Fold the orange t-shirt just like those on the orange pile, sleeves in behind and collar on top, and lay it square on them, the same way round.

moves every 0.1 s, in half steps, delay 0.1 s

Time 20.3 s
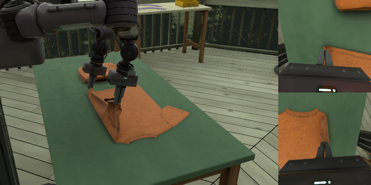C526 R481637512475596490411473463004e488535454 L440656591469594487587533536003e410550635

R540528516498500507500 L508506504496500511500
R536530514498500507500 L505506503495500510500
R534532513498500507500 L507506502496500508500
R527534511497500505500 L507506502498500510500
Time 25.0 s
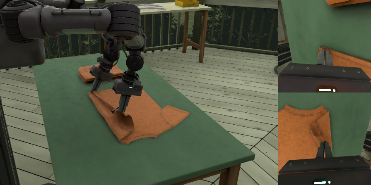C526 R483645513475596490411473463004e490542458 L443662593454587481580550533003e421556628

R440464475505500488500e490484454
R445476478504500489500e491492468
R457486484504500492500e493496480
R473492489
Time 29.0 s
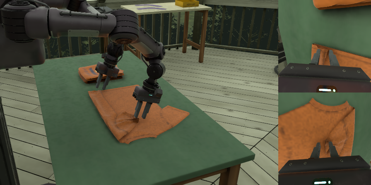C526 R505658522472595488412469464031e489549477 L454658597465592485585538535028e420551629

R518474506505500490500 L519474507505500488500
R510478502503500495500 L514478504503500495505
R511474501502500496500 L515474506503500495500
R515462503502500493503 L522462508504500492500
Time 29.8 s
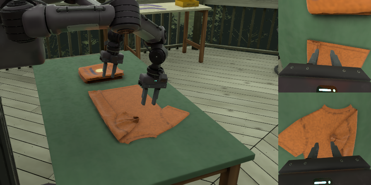C526 R514641525485599494409484462039e489539471 L465642602481598491590521537037e416540632

R529434507504500489500e496460501 L539432515507500486500e499450493
R528434508504500489504e496468498 L536434514505500488503e496464495
R526438506504500489500e496474498 L533436514505500488500
R524442506505500490500e496474501 L533440514505500488500
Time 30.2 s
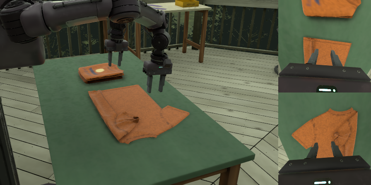C526 R520629527492600497408491462043e489532470 L472629605490599496592511538040e415532632

R521448506504500492500 L529448512504500489500e501470492
R517458504502500493500 L523458509504500492500
R513470502502500496500 L517468504503500495500
R507480499502500496503 L510480502502500496500
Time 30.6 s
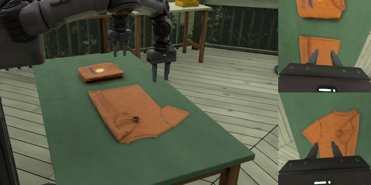C526 R525618528498600499408498462043e487526468 L479617608498600499592503538040e413525631

R502490499 L503490500
hold
hold
hold
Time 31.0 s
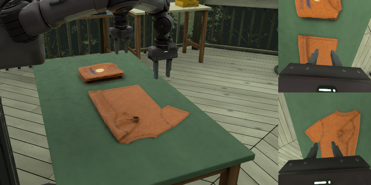C526 R526615529500600500408500462046e487525468 L481615608500600499592501538040e413524631

hold
hold
B503500500
B511500500
B521500500
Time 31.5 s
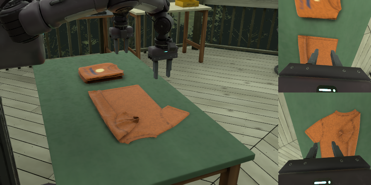C526 R527615529500600500408500462046e488525468 L481615608500600500592500538040e413524631

L504502502500500500500 B527500500
B527500499
B520500499
B510500500
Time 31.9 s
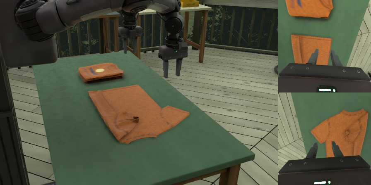C526 R540616534499600500408499462046e499525472 L494616613499600499592501538040e425524635

hold
hold
hold
hold
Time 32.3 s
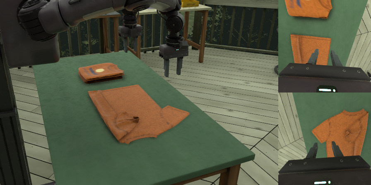C526 R537614533501600500408501462046e499524472 L492614613500600500592500538040e425524636

hold
R503502500
hold
hold
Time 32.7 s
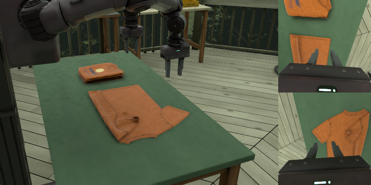C526 R539616534500600500408500462046e499525473 L494615613499600499592501538040e425524636

hold
hold
R500508500e501512510 L500508500e509510495
R499524498e501526510 L499524498e507526496
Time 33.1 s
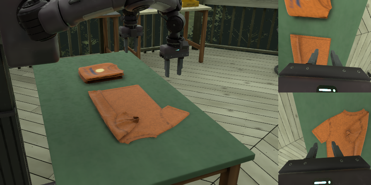C526 R538615533500600500408500462046e499525472 L493615613500600500592500538040e425524636

R499538498e501540507 L499538498e507540496
R499546498e501548507 L499546498e507546496
R497550497e502552509 L499548498e507548496
R496544498e501548507 L496544498e506546498
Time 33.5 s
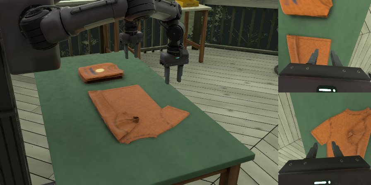C526 R539626533500600500408500462046e500535473 L493626613500600500592500538040e426534636

R497538500e501544507 L497538497e506542498
R499534498e501540507 L499536498e507540496
R497530497e501538507 L497532500e506536495
R497518497e498530507 L497518500e503530495
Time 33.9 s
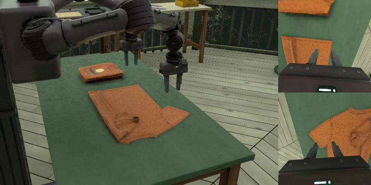C526 R539634533500600500408500462046e500543473 L493634613500600500592500538040e426543636

L497504497
hold
hold
R499502498
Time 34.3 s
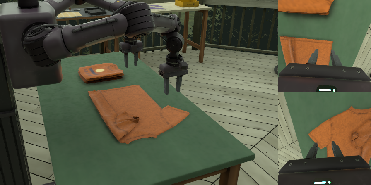C526 R538635533500600500408500462046e499545472 L493635613500600500592500538040e425544636

hold
R500502500 L500502500
R503506500 L500506500
R507514502500500500497 L502514499
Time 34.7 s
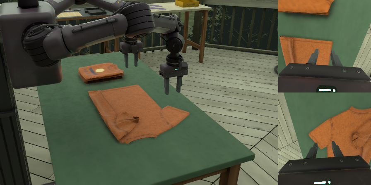C526 R539635534500600500408500462046e499545473 L493635613500600499592500538040e425545636

R515522506 L504522499
R522530508 L507528502
R526536509 L508536504
R527540511500500500496 L508540501
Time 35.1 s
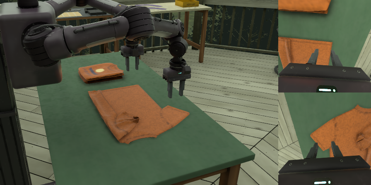C526 R543641535500600500408500462043e500548477 L495641614500600499592500538040e427547635

R530540511 L508540501
R530540511 L507540502
R527540511 L508540501
R526536509500500497497 L508536501502500499497
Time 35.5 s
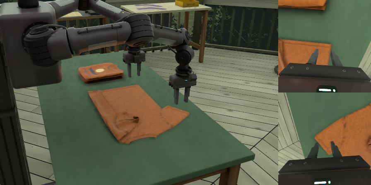C526 R550651538499600500408499462039e500556486 L497650614500600499592501538040e430552634

R522530508 L508530501502500499497
R517524504 L504524499
R510516502 L502516499e514508491
R503508500 L500508500500500500497e512500490
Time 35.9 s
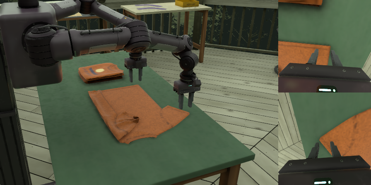C526 R556657540500600500408500462036e498563495 L499657614500600500592500538037e433556633

Le508500494
hold
hold
hold
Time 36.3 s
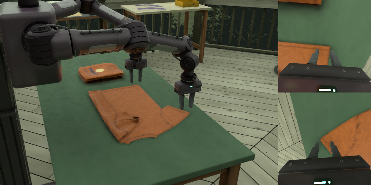C526 R556658540500600500408500462036e497564497 L499658615500600500592500538037e434555632

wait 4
R493496495
hold
R495498494
hold
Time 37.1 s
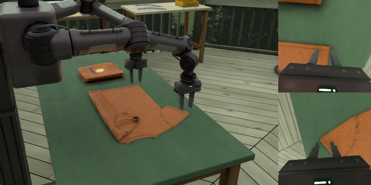C526 R556658540500600500408500462036e497564497 L499658615500600500592500538037e434555632

hold
R495502497 L499500498
R496504495 L499504498
R496510495 L499510498
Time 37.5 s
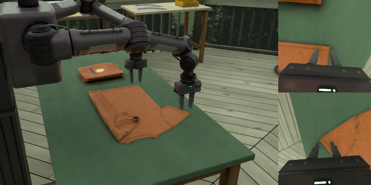C526 R556658540500600500408500462036e497565496 L499658615500600500592500538037e434556632

R496514495 L500514497
R496516495 L500516497
R496516495 L499518498
R496516495 L499516498
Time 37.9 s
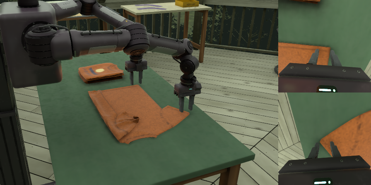C526 R556661540500600500408500462036e497566497 L499661614500600500592500538037e435557632

R498514494 L500514497
R495512494 L500510497
R495506494 L499506498
R495504494 L499504498
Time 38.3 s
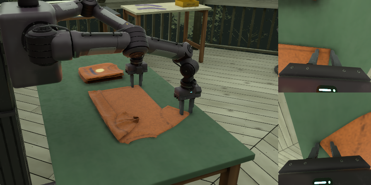C526 R556664540500600500408500462036e497569498 L500664614500600500592500538037e436559631

R496504495500500500494 L499504498500500500496
R493504495 L496504498
L496504498500500500490
R492504494500500500490 L495504497500500500490
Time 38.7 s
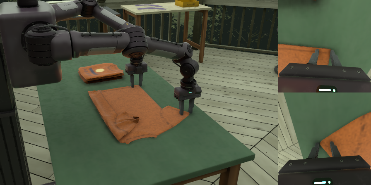C526 R556664540500600500408500462036e496569499 L500664614499600500592501538037e436559631

R493504495 L493504498
R493504495 L496504498
R492504494500500500495 L493504498502500499495
R490504495 L492502496
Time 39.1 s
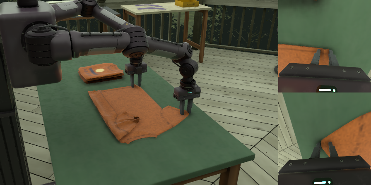C526 R556664539500600500408500462026e497569497 L499664614499600500593501538027e436559631

R493504495500500500497 L493504498500498500497
R490504495 L493504498
R493504495500500500497 L495504497500500500497
R492504494 L493504498
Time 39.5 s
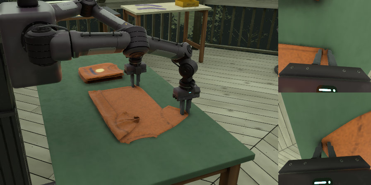C526 R555664539500600500408500462018e498568496 L498664614500600500592500539019e435559632

R492504494500500500497 L493502498500500500496
L492502496
R493504495500500500497 L495504497500500500497
R490502495 L495502497
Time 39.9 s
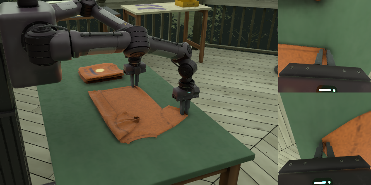C526 R554664538500600500408500462009e498567495 L497664613500600500592500538009e434559632

R490504495500500500497 L493502498500500500497
L492504496
R493502495
R490504495 L492502496
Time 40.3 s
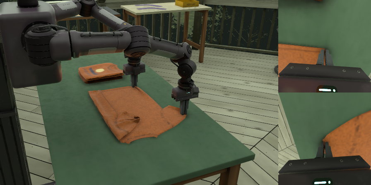C526 R553664538500600500408500462004e498567494 L497664613500600500592500538004e434559633

R490504495
R490502495 L492502496
R490502495
hold
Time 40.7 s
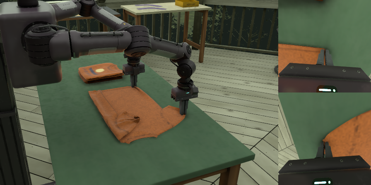C526 R553664538500600500408500462004e499566492 L496664613500600500592500538004e434559633

hold
hold
R493492495 L495500497
R493480495 L495496497
R493470495 L496490498
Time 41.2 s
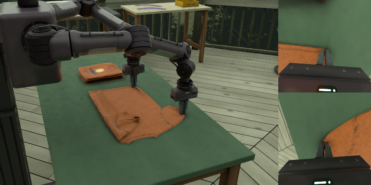C526 R552664538500600500408500461004e499566491 L496664613500600500592500538004e433559633

R490466495 L496488498
R489462493 L493486498
R485462492 L492486496
R481460493502500499500 L493486495500500497500
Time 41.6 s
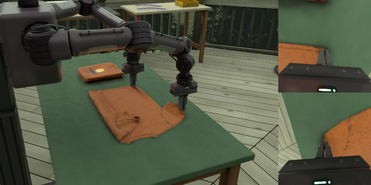C526 R551657537500600500408500462004e500561488 L495662613500600500592500538004e432558634

R478460490502500496500 L492484496502500496500
R474458488502500493500 L492484496502500493500
R467460486502500493500 L489486496504500492500
R463460484504500492500 L488486495505500490500
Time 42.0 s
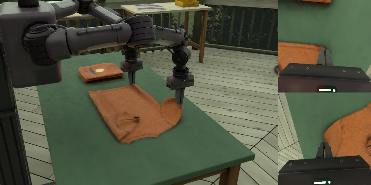C526 R547648535503600501408503462004e501554478 L494659612503600501592497538004e429556636

R459462482504500492500 L486486493504500489500
R455466481504500492500 L484486493504500489500
R452468480505500490500 L481488493505500488500
R448472479505500490500 L482490491505500488500e485494507
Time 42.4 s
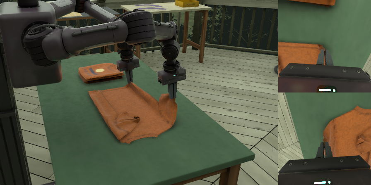C526 R538640532510599504408511462004e500549465 L491657611511599504592489538004e424555639

R444476477504500492500 L482490491504500489500e487494506
R442482475504500492500 L481492493504500489500e481494508
R441486477505500490500e486492459 L479494491505500488500e482500510
R440494475505500490500e487494463 L479496491507500489500
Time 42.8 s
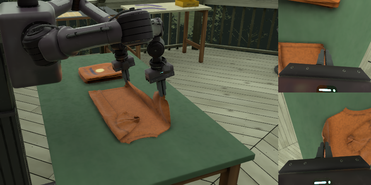C526 R526635527517598507409519462004e498546453 L487655609520598508590479537004e419553642

R440502475504500492500 L478500492504500489500
R442510475504500492500 L479504491504500489500
R445514478504500489500 L481504493505500488500
R448518479502500490500 L481506493505500488500
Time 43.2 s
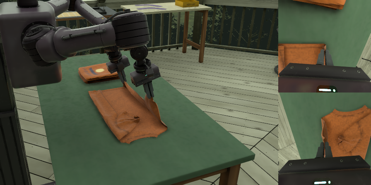C526 R513635522524596510411527463004e495546444 L483655607528595511588470537004e414554644

R449522480504500492500 L482506491504500489500
R452526480504500492500 L485508492504500489500
R458530481504500492500e502512499 L485508494505500490500
R464530486504500492500 L488508495505500490500
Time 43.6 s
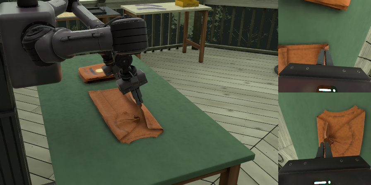C526 R501641517532594513414535464004e495550441 L479657606537592515585460535004e410557646

R467532489504500492500 L489508493504500489500e490520506
R473534489504500492500 L490510495504500489500e485526507
R477532491504500492500 L490510498504500492500e487524506
R481532493502500493500 L493508498502500493500
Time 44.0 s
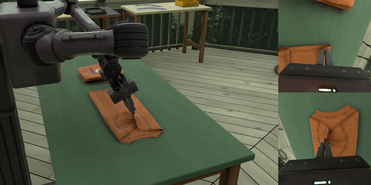C526 R496647515537591515416540465004e496553442 L477659605543588518582453534004e408560647

R485532492502500496500 L493508498502500496500
R490530495 L496510498
R492528496 L497508497
R495524497 L497506497
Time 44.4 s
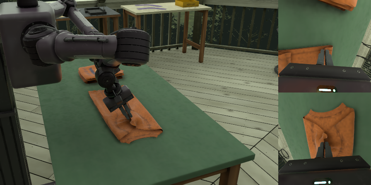C526 R493655513540590517417544465004e497558443 L476661605546587519580450533004e407563647

R496520498 L497506500
R496512498
hold
hold
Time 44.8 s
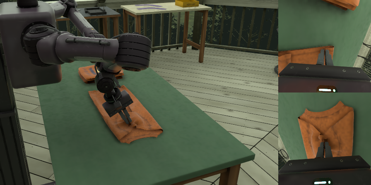C526 R492659513540590517417544465004e497561444 L476662605546587519580450533004e407563647

R500498500
hold
R497498500
R492498496 L493500495
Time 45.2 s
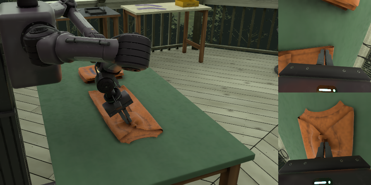C526 R492659513540590517417544465004e497561444 L476662605546587519580450533004e407563647

R486500493 L488498495e493508501
R485502494e498516494 L486498493e490516503
R485502494500500503510e498520491 L488498495502500499510e488512502
R486500493498500504500e499510493 L488498495
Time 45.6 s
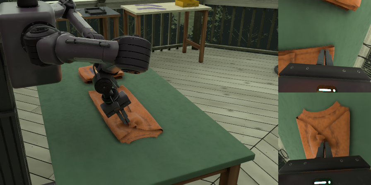C526 R490659512540590517417543465004e497562443 L474662604546587519580450533004e405565648

R488496495498500504522 L488494495500500500522
R488494495 L488494495
R488494495498500501517 L488492495500500500505
R489494496500500500500 L489494496
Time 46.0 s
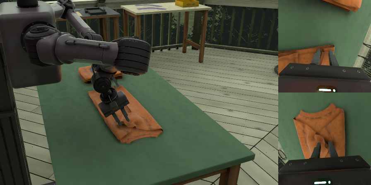C526 R487659511538591516416541465028e497563442 L472661603546587519580450533027e404565648

R492496496500500500500 L492496496
R492500496498500504500 L492498496
R488500495496500508500 L489500493
R481500493493500514500 L482498491497500505500
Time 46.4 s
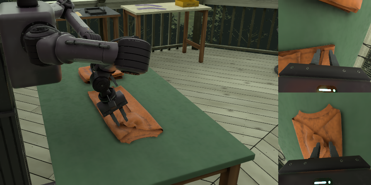C526 R485659510536592515415538464028e497563443 L470661602546587519580450533027e403565648

R475498489493500519503 L475494489495500510503
R471496488493500519500 L471490488494500515500
R467492486493500519504 L470486486493500519504
R467482486491500521500 L468478487493500519500
